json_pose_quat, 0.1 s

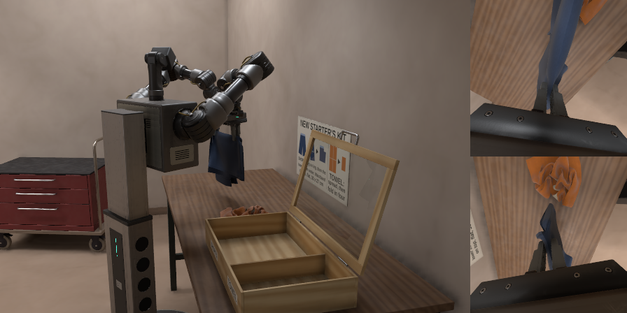R 457 -59 358, 8 -2 -100, -98 16 -9, 12. L 489 128 359, 9 -1 -100, -98 17 -9, 8. Base. Camera -948 -1541 717, 67 71 -22, 73 -69 -1
{"right": {"position": [0.457, -0.059, 0.358], "rotation": [0.027, -0.645, 0.763, -0.033], "gripper": 0.012}, "left": {"position": [0.489, 0.128, 0.359], "rotation": [0.031, -0.643, 0.764, -0.036], "gripper": 0.008}, "base": [0.000, 0.000, 0.000]}

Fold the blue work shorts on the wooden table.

{"right": {"position": [0.454, -0.081, 0.381], "rotation": [0.037, -0.681, 0.730, -0.042], "gripper": 0.007}, "left": {"position": [0.467, 0.109, 0.382], "rotation": [0.041, -0.682, 0.729, -0.044], "gripper": 0.004}}
